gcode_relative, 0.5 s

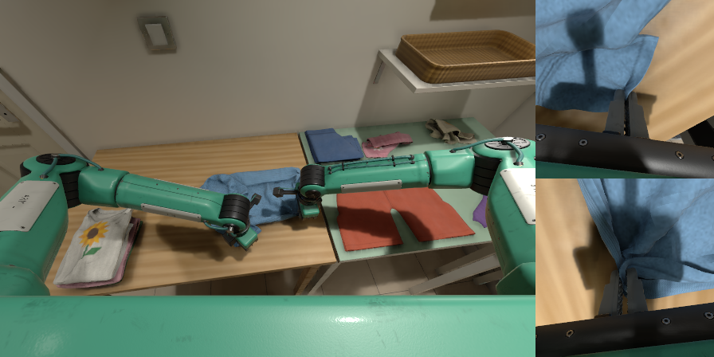R 489 -118 16, 7 2 -100, 99 15 8, 7. L 388 84 16, 3 2 -100, -68 -73 -4, 3. Base. Head 0 53. Camera 129 0 693, 60 0 -80, 0 -100 0

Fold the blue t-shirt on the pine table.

T1 G91 G1 X11.6 Y1.3 Z19.8 A-0.8 B4.8 C-1.8 S1.8
T2 G91 G1 X28.7 Y5.0 Z47.7 A-1.2 B2.0 C-8.0 S4.4
